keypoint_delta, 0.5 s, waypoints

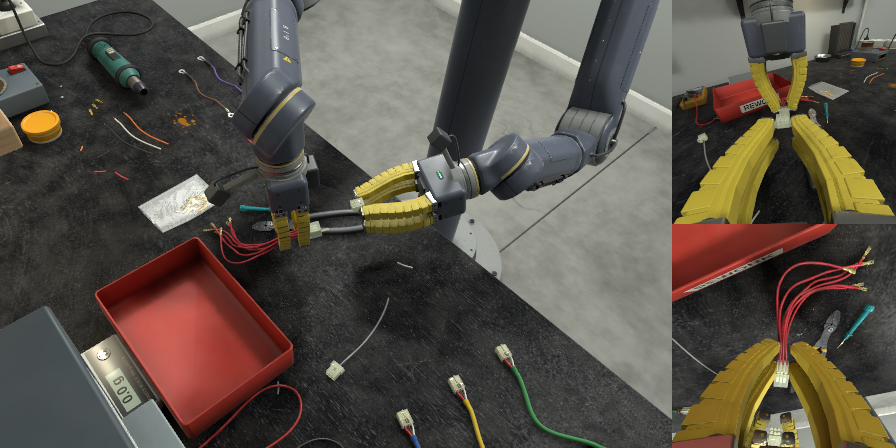R -42 658 542, 7 100 2, -26 0 97, 11. L 65 627 569, -95 21 -23, -23 0 97, 16. Camera 720, 3 76 65, 100 -4 0

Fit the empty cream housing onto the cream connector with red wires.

R495475499511498513518498492 L470508492505501485497501516
